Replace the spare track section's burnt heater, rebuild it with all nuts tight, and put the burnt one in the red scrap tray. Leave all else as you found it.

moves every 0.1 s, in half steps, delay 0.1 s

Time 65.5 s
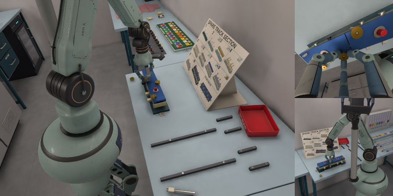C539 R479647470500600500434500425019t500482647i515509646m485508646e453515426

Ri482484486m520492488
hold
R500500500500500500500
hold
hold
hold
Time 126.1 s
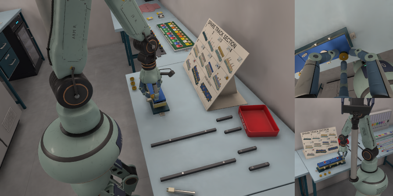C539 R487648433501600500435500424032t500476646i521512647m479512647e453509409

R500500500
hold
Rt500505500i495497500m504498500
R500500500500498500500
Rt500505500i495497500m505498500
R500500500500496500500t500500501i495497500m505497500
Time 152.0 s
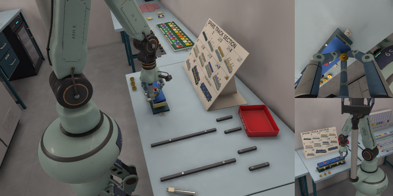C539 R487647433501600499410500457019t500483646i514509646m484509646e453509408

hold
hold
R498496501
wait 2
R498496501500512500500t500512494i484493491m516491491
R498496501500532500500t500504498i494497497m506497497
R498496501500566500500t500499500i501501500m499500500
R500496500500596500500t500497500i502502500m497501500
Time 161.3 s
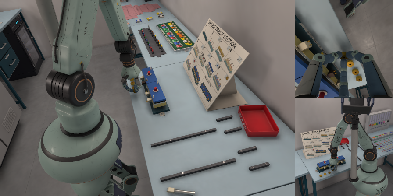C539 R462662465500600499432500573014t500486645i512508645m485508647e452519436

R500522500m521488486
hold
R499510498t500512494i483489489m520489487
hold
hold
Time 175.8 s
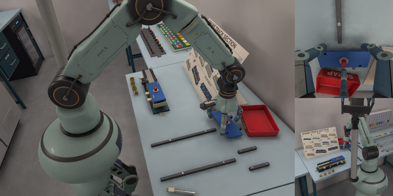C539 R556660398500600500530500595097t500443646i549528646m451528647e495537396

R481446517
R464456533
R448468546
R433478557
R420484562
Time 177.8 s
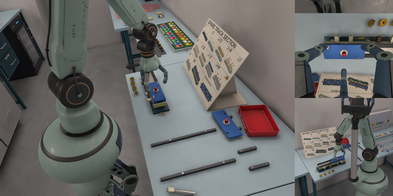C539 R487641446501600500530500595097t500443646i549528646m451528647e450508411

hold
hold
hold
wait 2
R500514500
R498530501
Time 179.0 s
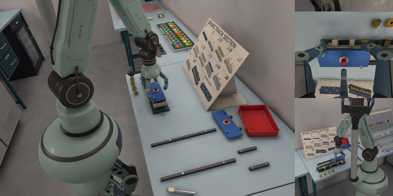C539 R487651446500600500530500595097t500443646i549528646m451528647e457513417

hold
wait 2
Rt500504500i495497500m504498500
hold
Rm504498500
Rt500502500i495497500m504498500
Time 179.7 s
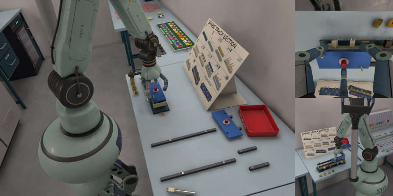C539 R487651446500600500530500595089t500447646i544526646m454527647e458513417

Rt500503500m504498500
Rt500505500i496497500m504498500
Rt500505500i496498500m504497500
Rt500505500i496498500m504497500
Rt500505500i500501500m500499500
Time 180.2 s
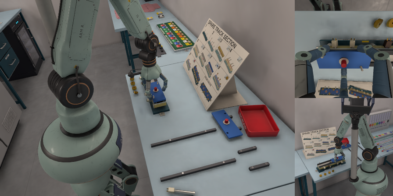C539 R487651446500600500530500595078t500453646i540522647m458524647e458513417

Rt500505500
Rt500505500
Rt500505500
Rt500501500i499500500m501500500
Rt500504499i494496499m507496499
Rt500508498i488493498m512493498
Rt500512498i485492497m516491497
Ri488496498m515491497
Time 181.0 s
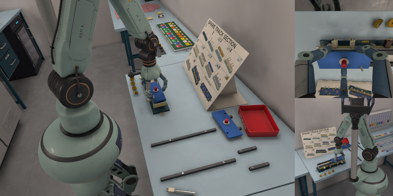C539 R487651446500600500530500595070t500458646i535518645m459524646e458513417

Rt500513498i489499499m518488497
Ri491501499m517488497
Rm516488497
hold
Ri490502499m515487497
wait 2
R501498502i490503498m515486497
R500494500
R500490500
R498488501t500509498i490496498m518490497
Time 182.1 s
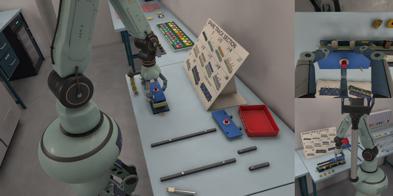C539 R487651446500600500530500595067t500461646i533517646m457524647e457512416

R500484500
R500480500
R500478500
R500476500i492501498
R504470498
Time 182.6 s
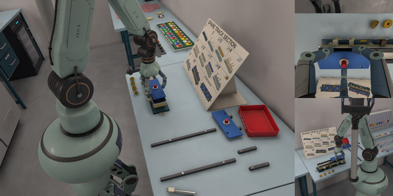C539 R486646446500600500530500595065t500462646i531514645m458525647e453510413

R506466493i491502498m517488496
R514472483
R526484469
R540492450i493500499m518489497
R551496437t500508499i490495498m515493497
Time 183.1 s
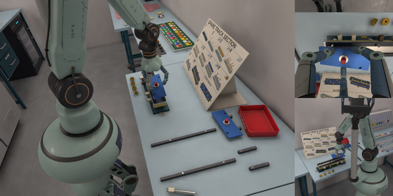C539 R491639441500600500530500595048t500469644i525515644m469516644e451508408

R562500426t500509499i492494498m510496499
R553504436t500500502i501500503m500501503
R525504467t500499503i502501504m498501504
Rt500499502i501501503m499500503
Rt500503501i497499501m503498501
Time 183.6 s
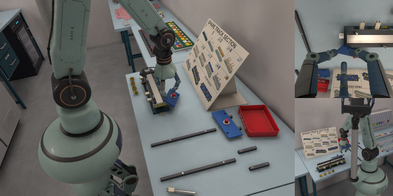C539 R503640427499600501530499595037t500473646i522512646m476514646e455509404

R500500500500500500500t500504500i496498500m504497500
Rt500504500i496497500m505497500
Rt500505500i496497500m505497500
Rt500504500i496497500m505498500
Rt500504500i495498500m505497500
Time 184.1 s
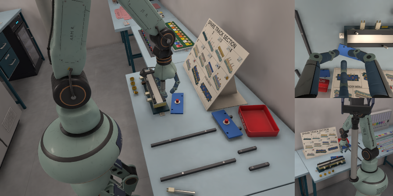C539 R503640427500600501530499595024t500479646i517509647m482510647e455509404

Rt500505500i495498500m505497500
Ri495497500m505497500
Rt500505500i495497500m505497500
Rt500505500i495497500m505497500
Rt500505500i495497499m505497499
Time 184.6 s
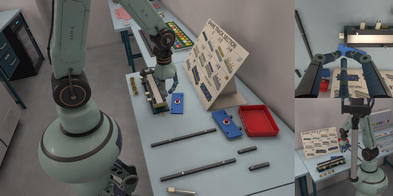C539 R503640427500600501530500595009t500486646i510506647m489506647e455509404

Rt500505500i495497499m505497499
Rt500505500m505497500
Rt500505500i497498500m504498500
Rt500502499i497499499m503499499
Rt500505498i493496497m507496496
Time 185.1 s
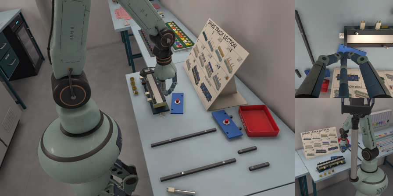C539 R503640427500600501530500595000t500492647i506503648m493503648e455509404

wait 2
R511498511494498501500t500503498i495497497m505497497
R524496520486496502500t500488501i509505501m491505501
R531496528480494504500t500466501i530518501m470518501
R533496532476494504500t500460500i540524499m460524499
R530500529474494505500t500466498i533519498
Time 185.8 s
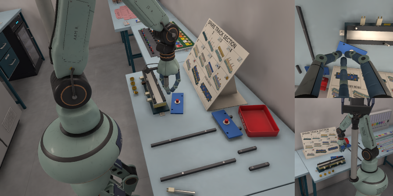C539 R508639432498599489527511596037t500470649i522512649m478513649e460513411

R526504526474494505500
R521508524476494504500
R518510521478494505500
R513514521478494505500
R511518521478494505500
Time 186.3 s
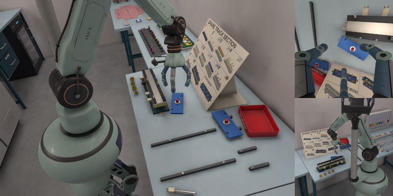C539 R514640438495594466520535592093t500445647i547527647m453527647e469521423

R509524522476494506500
R508530525473494507500
R505534526473494507500
R502536525475494507500
R498534520480496504500
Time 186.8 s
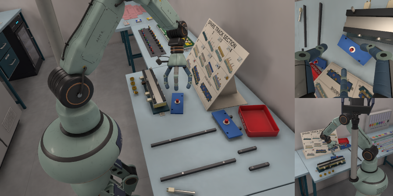C539 R516647444492582444513557581094t500445647i547527647m452528647e478536438

R496528515486496504500
R495516509
hold
R499500498500500500500
hold
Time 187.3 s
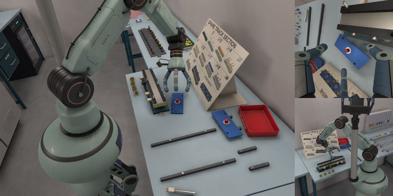C539 R515652446491577437510564576094t500445647i547527647m452528647e479542443

Rt500490500
Rt500496502
Rt500496502
Rt500497502
Rt500494501
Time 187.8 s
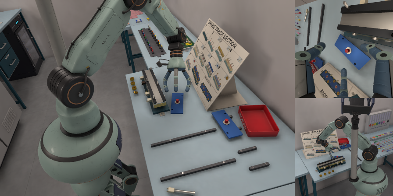C539 R515652446491577437510564576098t500438649i547527647m452528647e479542443

Rt500493500
Rt500492500
Rt500492500
Rt500492499
Rt500492498
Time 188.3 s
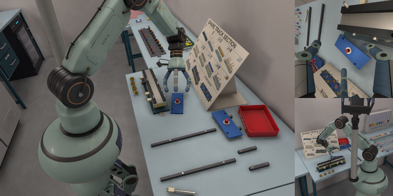C539 R515652446491577437510564576107t500426649i547527647m452528647e479542443

Rt500491498
Rt500493498
Rt500496499
R501502502
R501516502500502500500
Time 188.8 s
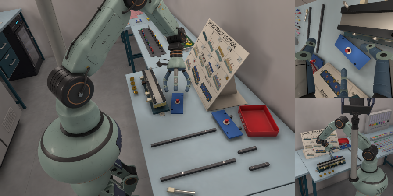C539 R515652446491577437510564576113t500416646i547527647m452528647e479542443

R500532500
R502538499t500501500
R503536501499500498500
R502526499
R500516500
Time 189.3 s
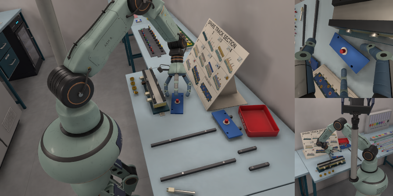C539 R515660446491576436511564576112t500417646i547527647m452528647e482548445

R500508500
hold
Ri499501500m501500500
hold
Ri498502500m502500500
R500502500
R500504500
Ri498503501m500500501
R500500500m500501501
Ri498504501m499502501
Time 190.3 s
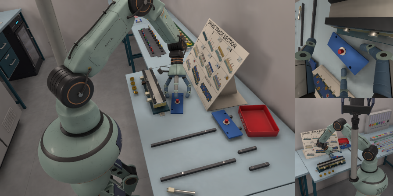C539 R515661447491577437511564576111t500417646i547526647m454526647e482548446

Ri499505500m499502500
Rm498502499
Ri500505499
hold
Ri492494500m510494500
Ri488492500m514492500
hold
R502500499
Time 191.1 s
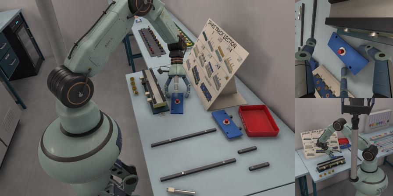C539 R515662446491577436511564576098t500417646i538522647m462522647e482548446

hold
hold
Rt500499500
Rt500498500
hold
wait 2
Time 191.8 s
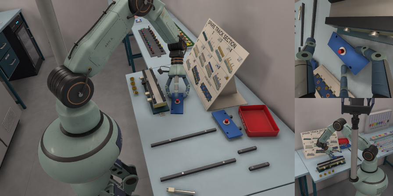C539 R516661446491577436511564576094t500415646i534520647m466520646e482548446

hold
R500502500
R500504500
R500506500
R500506500
R500506500
R500506500
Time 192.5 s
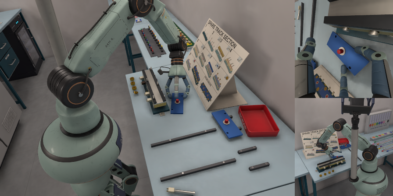C539 R516663446491577436511564576094t500415646i535519646m466519646e483549446

R500506500
Ri500501500
R499504498i500502500
Rm501502500
hold
Ri496500500m505499500
Ri490497503m510497503
hold
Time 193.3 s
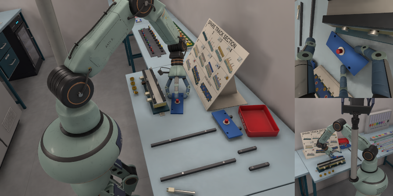C539 R516663447492577437511564576093t500415646i535517646m466518646e483549446

Ri491499502m509499502
Ri491501500m508501500
Rm508502499
hold
hold
Ri492502499
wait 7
R499502494
R502500488500496500500
R506500478500490500500
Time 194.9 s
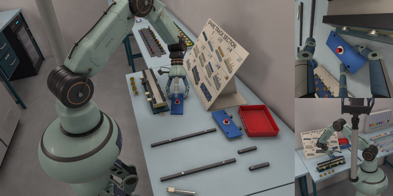C539 R516663446492577437511564576090t500415646i534515649m467516649e483548445

R511500469501486502500
R511502465501484502500
R511502465500484500500
R512502467499484498500
R512502467500484500500
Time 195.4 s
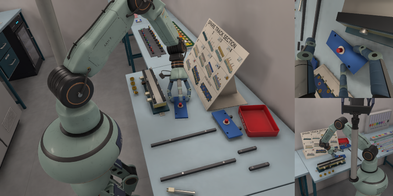C539 R519662438500577436500564577090t500415646i534516649m467517649e483544441

R511502465500484500500
R511502465499484498500
R511502465499482498500
R510504467498484501500
R508506473498488501500
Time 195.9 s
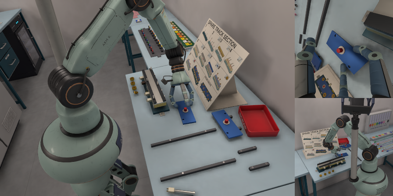C539 R522662429510577437488563576090t500415646i534516649m467517649e483541437

R508506479497490499500
R505506487
R501506493500498500500
hold
hold
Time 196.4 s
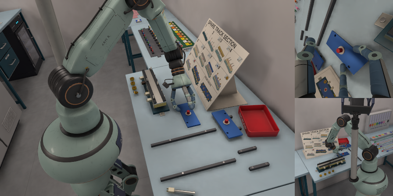C539 R523663426514577438484564575090t500415646i534515649m467516649e483540436

Ri517510500m483510500
Ri519511501m481511501
Ri520512500m480512500
R500506500i519514499m482514499
Ri516517498m484518498
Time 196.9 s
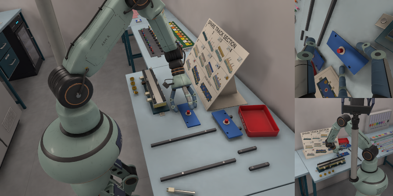C539 R524662426514577437484564575108t500415646i548519649m454519649e483540436

Ri513520497m486521497
hold
hold
hold
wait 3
R501506502
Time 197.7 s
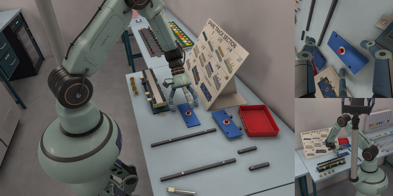C539 R523662425514577437484564575118t500415646i554524648m447524648e483539436

R502498499
R501494493
R504492485
R507496471t500503500i500503500m512490501
R508500457i497498501m511488502
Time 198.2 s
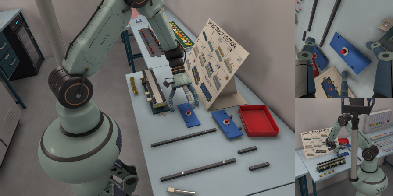C539 R524660422514577437484564575132t500416646i559537647m443535648e482537433

R508502453i495497501m510490502
R507502456i495497501
R503502472i496498501
Ri496497501
Ri495497501
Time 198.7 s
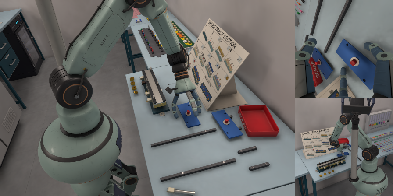C539 R526660413514577438484564575116t500418646i553533648m453525649e484536429

R500500500i495497501
R501498493
R503496481
R503494477500502500500
R504494479
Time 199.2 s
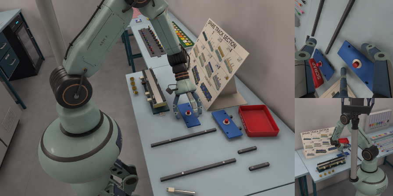C539 R527659410513577437484564575113t500418646i549530649m453525649e484535427

R503502481t500499500
R503512486
R501512493
hold
Ri497499500
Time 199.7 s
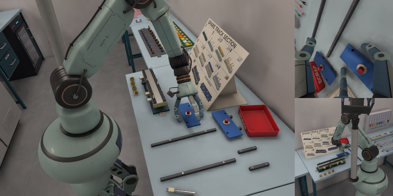C539 R527661407513577437484564575113t500417646i548529649m453525650e486536425

Ri495498500
Ri494497501
R499502498i495497501
hold
R500504500
hold
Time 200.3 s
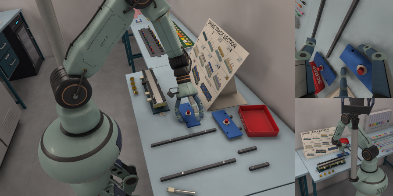C539 R527661407513577437485564575108t500417646i542525650m453525650e486536425

R500500500
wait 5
Ri501500498m501500499
Ri500499497m507498498
hold
Ri497498497m506498498
Rt500499500i497498499
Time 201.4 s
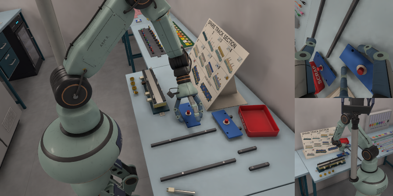C539 R527661407513577437485564575101t500417646i540523647m460523647e486536425

hold
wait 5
R500504500
hold
R500504500
R500504500
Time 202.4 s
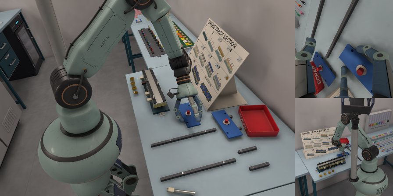C539 R527662407513577437484564575100t500416646i539522647m461523647e486537426

R500506500
R500506500
R500506500
Ri501502500m499502500
Ri501503501
Ri501505501m498505501
Ri501507501m498506501
Ri502508501m498507501
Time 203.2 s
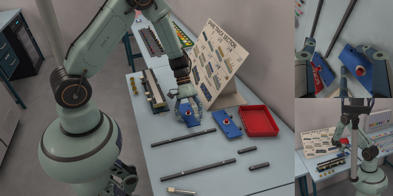C539 R527662407513577437484564575099t500416646i539521647m461521646e487537426

R500500500
R500502500
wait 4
Ri487492500m512492500
Ri488493501m511493501
Ri490494501
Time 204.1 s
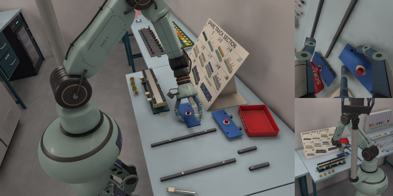C539 R527662407513577437484564575092t500416646i534519648m465519648e487537426

Ri492497500m508497500
Rm507500500
Rt500499500i491497500
Ri492498500m506501500
Ri494499500m505501500
Ri497503500
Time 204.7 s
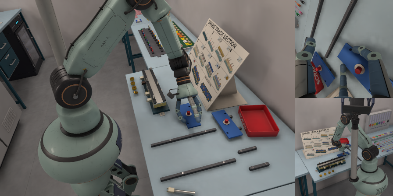C539 R527662407513577437485564575089t500415646i530514649m466517649e487537426

hold
hold
hold
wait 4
R502498499
R502494499
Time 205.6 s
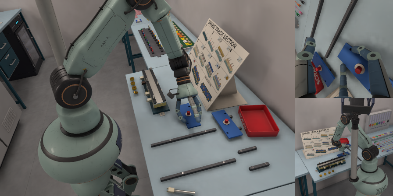C539 R527662407513577437484564575089t500415646i531514649m467517649e486537426

R500492500i495501500m505500500
R500490500i493496499m505498500
R501488497i491493499m507496500
R502488495i493496499m508495499
R502490490
